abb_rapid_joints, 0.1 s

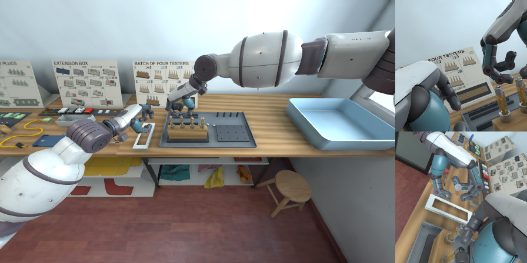R joints 132 30 -107 98 108 -41 -17, 722 78 155, 1 0 -100, 22 98 0, 4, tips 24 40 134, 26 76 136, 9 54 93. L joints 42 51 -14 128 34 -45 43, 703 217 134, 45 -39 -80, -85 7 -51, 10, tips 24 -36 133, 26 -80 135, 9 -54 93. Torso joints 391. Base. Head 0 45. Camera 232 0 543, 71 0 -71, 0 -100 0
T_ROB_R: MoveAbsJ [132.3,29.7,-107.3,98.1,108.5,-41.2,-16.7], vmax, fine, tool0;
T_ROB_R: g_MoveTo 4.5;
T_ROB_R: Set_thumb [24.4,40.3,133.7];
T_ROB_R: Set_index [26.3,76.3,135.8];
T_ROB_R: Set_middle [8.6,54.1,93.1];
T_ROB_L: MoveAbsJ [41.6,51.2,-14.2,128.1,33.6,-45.2,43.0], vmax, fine, tool0;
T_ROB_L: g_MoveTo 10.4;
T_ROB_L: Set_thumb [24.1,-36.5,133.1];
T_ROB_L: Set_index [25.9,-80.2,135.1];
T_ROB_L: Set_middle [8.9,-54.4,92.8];
Set_torso [390.5];
Set_base [0.0,0.0,0.0];
Set_head [0.0,45.0];

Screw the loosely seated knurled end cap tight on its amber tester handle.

T_ROB_R: MoveAbsJ [126.0,28.1,-99.7,91.0,119.1,-53.2,-42.5], vmax, fine, tool0;
T_ROB_R: g_MoveTo 4.7;
T_ROB_R: Set_thumb [24.4,40.4,133.7];
T_ROB_R: Set_index [26.0,75.6,135.7];
T_ROB_L: MoveAbsJ [41.3,51.1,-14.2,127.9,33.6,-44.9,43.0], vmax, fine, tool0;
T_ROB_L: g_MoveTo 10.7;
T_ROB_L: Set_thumb [24.1,-36.2,133.4];
T_ROB_L: Set_index [25.6,-80.2,135.0];
T_ROB_L: Set_middle [8.9,-54.5,93.0];
Set_torso [392.2];
Set_base [0.1,0.1,0.0];
